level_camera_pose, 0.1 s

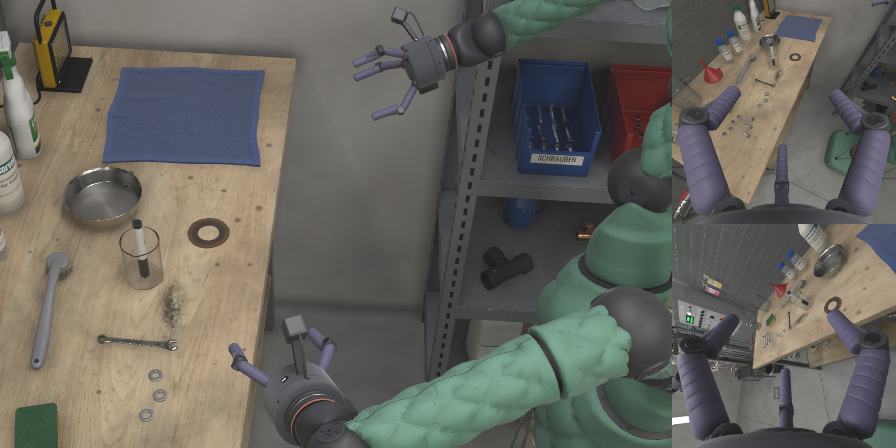R 73 1085 1413, -92 28 -26, -14 38 91, 102. L -47 1019 770, -33 43 84, 78 -37 50, 102. Camera 2308, 2 71 70, 100 -3 0
R518771603408528474486538591102 L488755443467543584578463550102

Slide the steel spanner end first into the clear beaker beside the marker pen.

R512776597411531468476527593062
